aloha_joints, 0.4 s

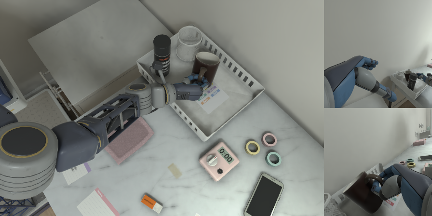R joints 79 86 54 99 -24 -41 23, 763 -466 840, 88 32 -36, 36 -93 7, 0, tips 15 36 91, 16 43 92, 5 37 55, -8 35 49. L joints 29 23 12 132 -79 -65 85, 633 65 1068, 4 -88 -48, -96 10 -25, 81, tips 13 10 103, 18 -89 104, 3 -89 105, -11 -90 102. Torso joints 536. Camera 437 -685 1474, 24 31 -92, 79 -62 0
[0.504, 0.402, 0.203, 2.298, -1.376, -1.136, 1.475, 1.00, 0.013, 0.010, 0.103, 0.018, -0.089, 0.104, 0.003, -0.089, 0.105, -0.011, -0.090, 0.102, 1.376, 1.505, 0.948, 1.736, -0.426, -0.711, 0.396, 0.00, 0.015, 0.036, 0.091, 0.016, 0.043, 0.092, 0.005, 0.037, 0.055, -0.008, 0.035, 0.049, 0.536]

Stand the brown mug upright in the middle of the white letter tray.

[0.504, 0.402, 0.203, 2.297, -1.376, -1.136, 1.476, 1.00, 0.013, 0.010, 0.103, 0.018, -0.089, 0.104, 0.003, -0.089, 0.105, -0.011, -0.090, 0.102, 1.272, 1.308, 0.785, 1.771, -0.130, -0.675, 0.257, 0.00, 0.018, 0.054, 0.077, 0.020, 0.027, 0.079, 0.005, 0.038, 0.055, -0.008, 0.035, 0.050, 0.536]
